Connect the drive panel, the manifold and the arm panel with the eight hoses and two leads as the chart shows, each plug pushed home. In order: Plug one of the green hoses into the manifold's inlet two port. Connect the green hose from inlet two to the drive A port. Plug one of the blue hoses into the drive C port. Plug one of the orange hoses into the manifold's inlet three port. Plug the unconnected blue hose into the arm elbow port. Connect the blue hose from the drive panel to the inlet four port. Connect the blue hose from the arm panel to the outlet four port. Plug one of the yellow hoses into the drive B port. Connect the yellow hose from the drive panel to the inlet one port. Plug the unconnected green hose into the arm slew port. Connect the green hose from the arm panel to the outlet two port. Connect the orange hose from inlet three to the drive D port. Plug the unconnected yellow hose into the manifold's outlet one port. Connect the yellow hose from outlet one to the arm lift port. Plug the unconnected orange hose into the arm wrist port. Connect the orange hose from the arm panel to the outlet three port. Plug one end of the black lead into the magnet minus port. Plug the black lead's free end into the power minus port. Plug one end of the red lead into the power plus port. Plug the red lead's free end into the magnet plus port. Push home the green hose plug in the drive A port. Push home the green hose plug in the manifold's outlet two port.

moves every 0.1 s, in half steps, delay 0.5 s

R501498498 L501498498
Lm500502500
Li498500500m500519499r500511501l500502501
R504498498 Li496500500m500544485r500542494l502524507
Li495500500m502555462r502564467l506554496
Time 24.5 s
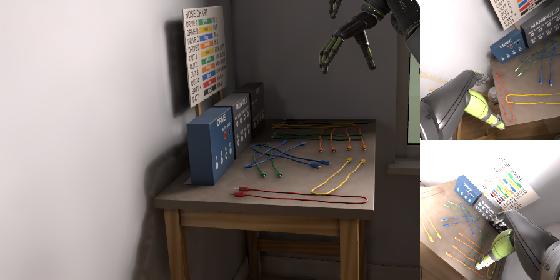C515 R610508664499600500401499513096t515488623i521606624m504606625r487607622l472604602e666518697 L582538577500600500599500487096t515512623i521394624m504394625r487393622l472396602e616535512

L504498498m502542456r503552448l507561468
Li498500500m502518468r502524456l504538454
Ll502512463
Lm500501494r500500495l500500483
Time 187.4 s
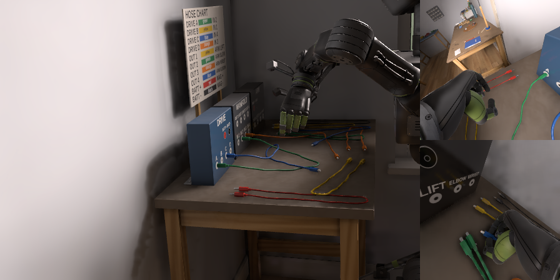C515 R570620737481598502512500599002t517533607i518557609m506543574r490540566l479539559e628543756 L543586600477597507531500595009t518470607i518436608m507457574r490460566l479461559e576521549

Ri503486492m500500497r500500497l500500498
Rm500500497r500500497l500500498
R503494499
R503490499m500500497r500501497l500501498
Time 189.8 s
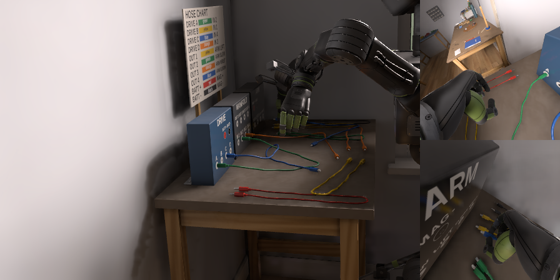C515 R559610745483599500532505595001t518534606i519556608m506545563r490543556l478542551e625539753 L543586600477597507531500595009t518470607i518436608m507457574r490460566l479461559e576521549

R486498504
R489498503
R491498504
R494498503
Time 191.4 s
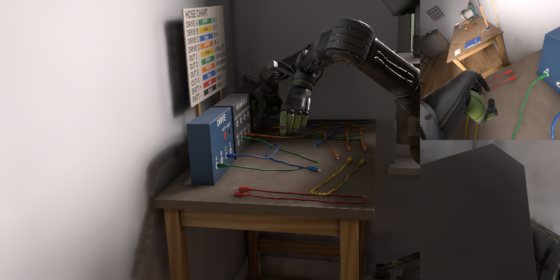C515 R546609750483598501534505594000t517535606i519556608m506545563r490543556l478542551e616542747 L543586600477597507531500595009t518470607i518436608m507457574r490460566l479461559e576521549

hold
R493498500
R490498501
R490498501
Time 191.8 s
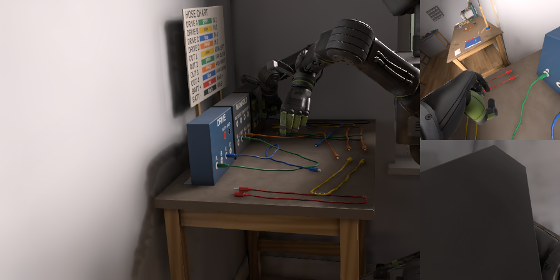C515 R545609750483598501534505594000t516535606i519556608m506545563r490543556l478542551e615542746 L543586600477597507531500595009t518470607i518436608m507457574r490460566l479461559e576521549

hold
hold
R492496502
R494496503
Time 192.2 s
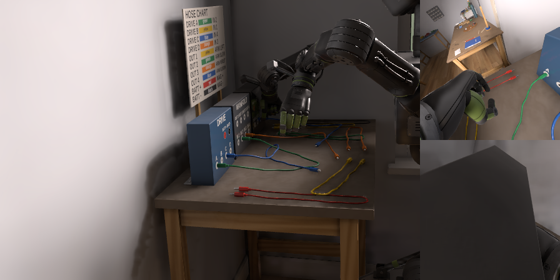C515 R545609750483598501534505594000t516535606i519556608m506545563r490543556l478542551e615542746 L543586600477597507531500595009t518470607i518436608m507457574r490460566l479461559e576521549

R492498505
hold
R492498502
hold
R490498501i503486490
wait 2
R500498500
R506496497
R506496497
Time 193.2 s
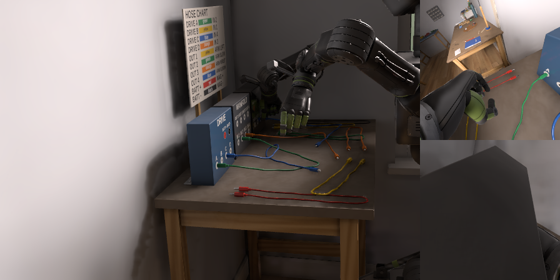C515 R545609750483598501534505594000t516535605i519556608m506545563r490543556l478542551e615542746 L543586599476597507531500595009t518470607i518436608m507457574r490460566l479461559e576521549

hold
hold
hold
R501498498501500503500t501507497i501492496
Rt499500500i500499500
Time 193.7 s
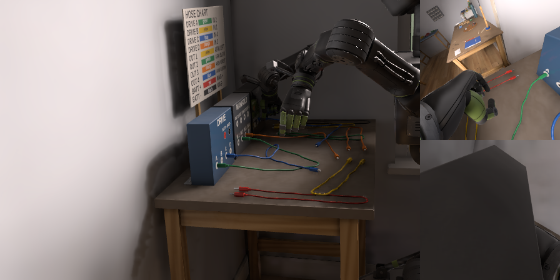C515 R545609750482598501534505594000t517535606i519556608m506545563r490543556l478542551e616542746 L542586600477597507531500595009t518470607i518436608m507457574r490460566l479461559e576521549

R501496498501500503500t500498500i500502500
Rt500495501i500504499
R502496501499500497500t500494501i499507499m500499503r500499502l500499501
R502494501t500496500i499507499m500500506r500496504l501497503
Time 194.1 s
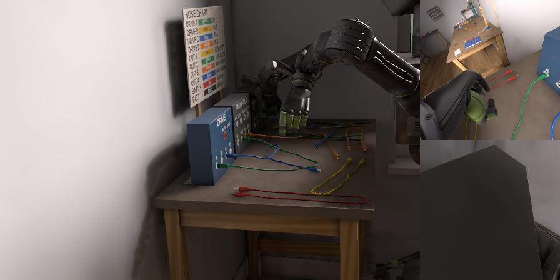C515 R545609750482598501534505594000t517535606i519556608m506545563r490543556l478542551e616542747 L542586600477597507531500595009t518470607i518436608m507457574r490460566l479461559e576521549

R504488500t500500499i499504500m500498507r500499505l500499504
R508480498m500500506r500499503l501499503
R526474492501498503500t501501500i500499500m500500505r500501505l501499506
R545470487
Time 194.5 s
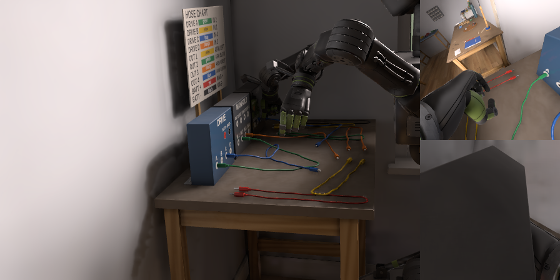C515 R545609750481598501534505594006t517531606i519560608m506545563r490543556l478542551e616542747 L543586600477597507531500595009t518470607i518436608m507457574r490460566l479461559e576521549

R561472480501498505500m500500502
R565476476502496508500m500500501r500500502
R552482482
R531488491r500499501
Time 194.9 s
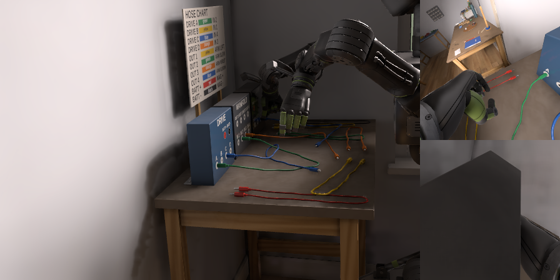C515 R546606749482598501534505594009t517530606i518565607m506543571r490541561l478540555e617541747 L542586599477597507531500595009t518470607i518436608m507457574r490460566l479461559e576521549

R512494495r500499501
R504498498500500500500
hold
hold
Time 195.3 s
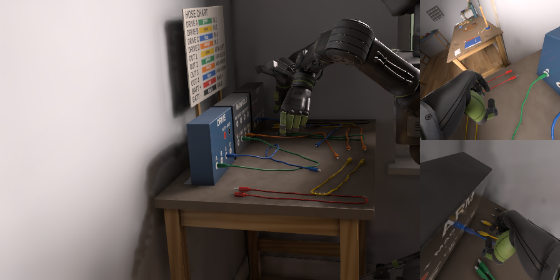C515 R559601745477597502531505595009t518530606i518564607m506543574r490541565l479539559e626537753 L543586600477597507531500595009t518470607i518436608m507457574r490460566l479461559e576521549

hold
R502498492500508500500t499497500i499503500
R500498484500518500500
R497498470501532498500
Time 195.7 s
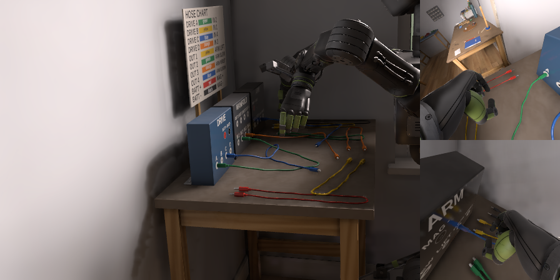C515 R561600744477597502531505595009t518530606i518564607m506543574r490540566l479539559e629536754 L542586600477597507531500595009t518470607i518436608m507457574r490460566l479461559e576521549

R497498459501544498500t500499500e447494460
R497500454501552498500e444494453
R498500452501556498500e446486445
R496498451500556500500e450494447
R495496450500556500500
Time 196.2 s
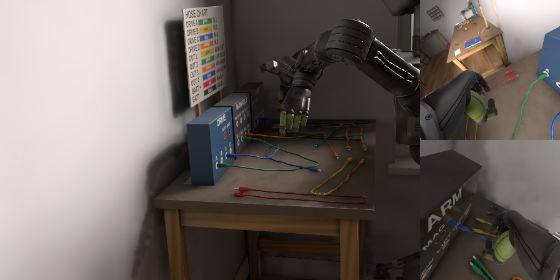C515 R561600743477597504537505593012t517528606i517566607m506544574r490540566l479539559e627536753 L543586600477597507531500595009t518470607i518436608m507457574r490460566l479461559e576521549

R497500454500556500500
R497500454500556500500
R495498453500554500500
R495500453500554500500
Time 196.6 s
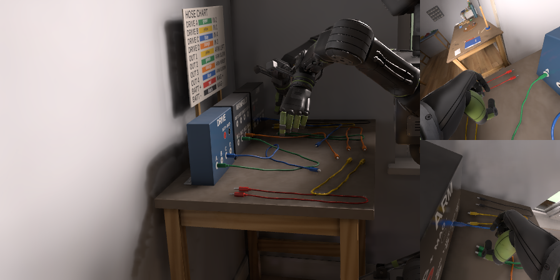C515 R561601734481598512568504573013t517527606i517567607m506544574r490540566l479539559e615534743 L542586599477597507531500595009t518470607i518436608m507457574r490460566l479461559e576521549

R497500454498556499500
R497498454498556499500
R497500454500556500500
R497500454500556500500
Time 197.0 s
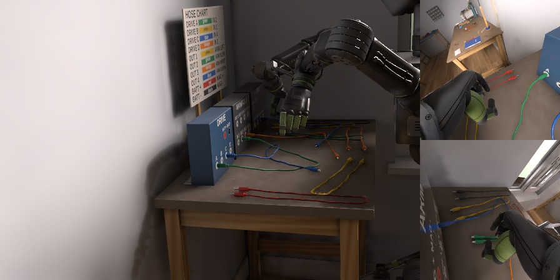C515 R559601724488597519593504538013t517527606i517567607m506544574r490540566l479539559e606537734 L542586599477597507531500595009t518470607i518436608m507457574r490460566l479461559e576521549

R497500454498554499500
R496498456497554501500
R496500456499556502500
R498500457500556500500
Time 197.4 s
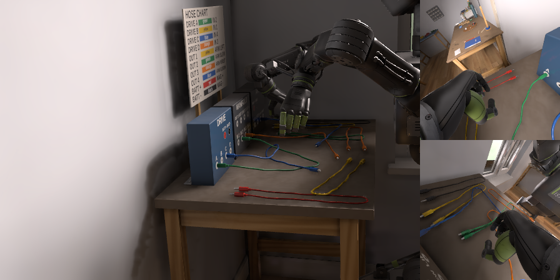C515 R559601713498598521600503497013t517527606i517567607m506544574r490540566l479539559e601541727 L542586599477597507531500595009t518470607i518436608m507457574r490460566l479461559e576521549

R498498457500556500500
R498498457499556502500
R498498457497556501500
R496498456497556501500
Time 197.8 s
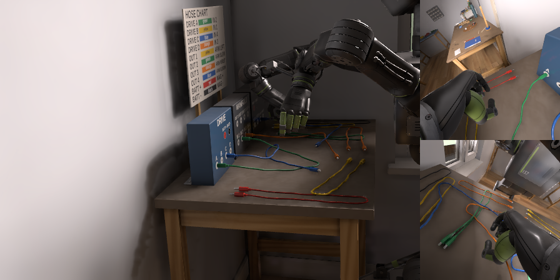C515 R558601703507598520590502456013t517527606i517567607m506544574r490540566l479539559e598544724 L542586599477597507531500595009t518470607i518436608m507457574r490460566l479461559e576521549

R496498456499556502500e519484523
R498498457499556502500
R499500458498556503500
R498500457498556503500
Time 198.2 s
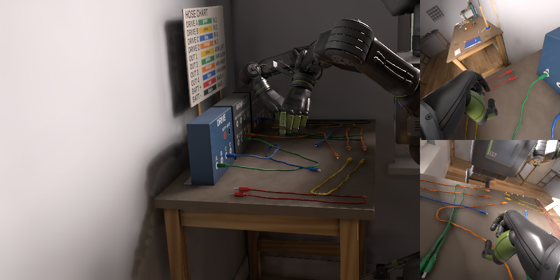C515 R557601693515598515564502423013t517527606i517567607m506544574r490540566l479539559e599545727 L542586599477597507531500595009t518470607i518436608m507457574r490460566l479461559e576521549

R498502457499556502500
R498504457499556502500
R499508458499552502500
R499510462498548503500
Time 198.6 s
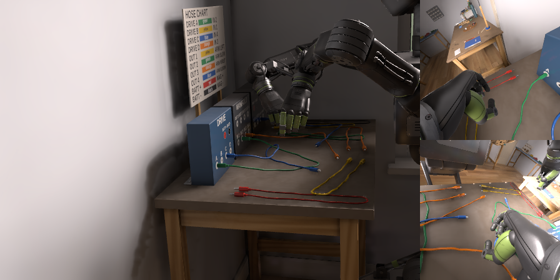C515 R556601683520598507527502404013t517527606i517567607m506544574r490540566l479539559e603543731 L542586599477597507531500595009t518470607i518436608m507457574r490460566l479461559e576521549

R500508472498538503500
R501506482499524502500
R502502492500512500500
hold
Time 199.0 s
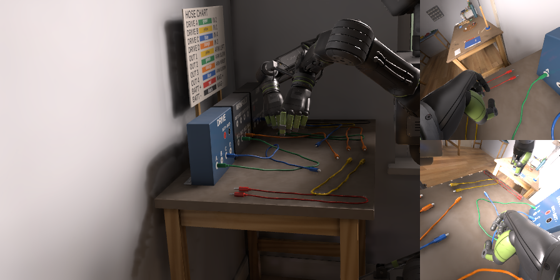C515 R555602672520598498485501401013t517527606i517567607m506544574r490540566l479539559e607538736 L542586599477597507531500595009t518470607i518436608m507457574r490460566l479461559e576521549

R502498501
hold
B500501500
B497507500
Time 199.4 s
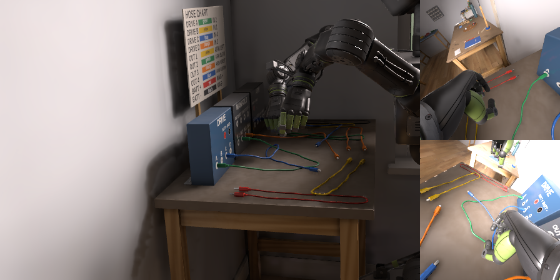C515 R554604666518598492458500409013t517527606i517567607m506544574r490540566l479539559e610533736 L543586599477597507531500595009t518470607i518436608m507457574r490460566l479461559e576521549

B492519500
B487533499
B482545499
B479552499
B478554499
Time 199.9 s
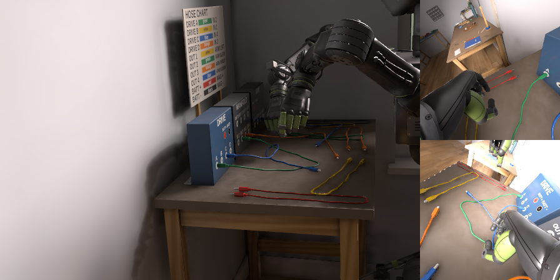C515 R555604665518598491456500410013t517527606i517567607m506544574r490540566l479539559e610533736 L542586599477597507531500595009t518470607i518436608m507457574r490460566l479461559e576521549

B479552499
B482547499
B485538499
B490526499
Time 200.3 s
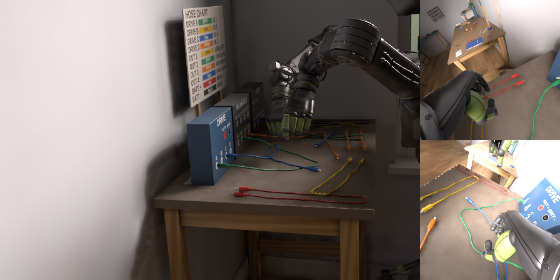C515 R555604652518598491456500410013t517527606i517567607m506544574r490540566l479539559e611533722 L543586586477597507531501595009t518470607i518436608m507457574r490460566l479461559e577521535

B495512500
hold
hold
hold
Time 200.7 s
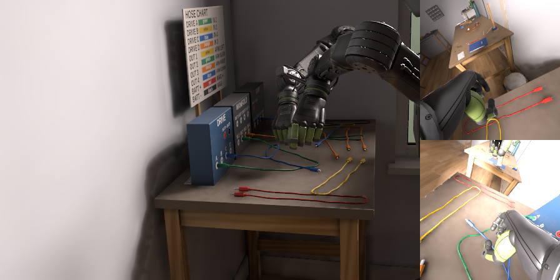C515 R557604627518598492456500410013t517527606i517567607m506544574r490540566l479539559e612533698 L545586561477597508531500595009t518470607i518436608m507457574r490460566l479461559e577521512

hold
hold
hold
hold
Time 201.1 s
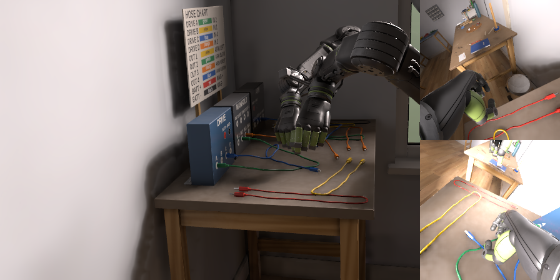C515 R557604620518598492456500410013t517527606i517567607m506544574r490540566l479539559e613533691 L545586554477597508531500595009t518470607i518436608m507457574r490460566l479461559e578521505

hold
R502504501
R503508499
R503512499
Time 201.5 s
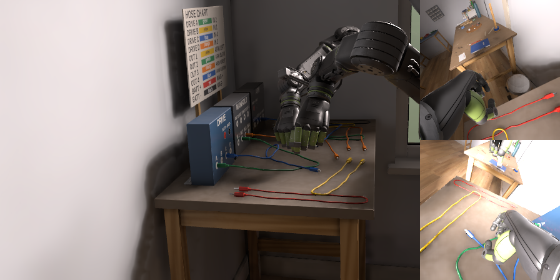C515 R557604620518598491456500410013t517527606i517567607m506544574r490540566l479539559e613533690 L545586554477597508531500595009t518470607i518436608m507457574r490460566l479461559e578521504

R503510499
R502506501
hold
hold
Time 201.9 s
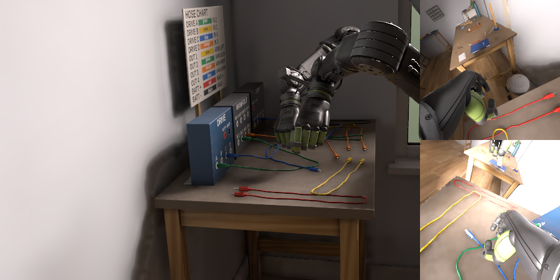C515 R557605620518598491455500410013t517527606i517567607m506544574r490540566l479539559e613533690 L545586555477597508531500595009t518470607i518436608m507457574r490460566l479461559e578521504

hold
hold
R513508494
R524520486
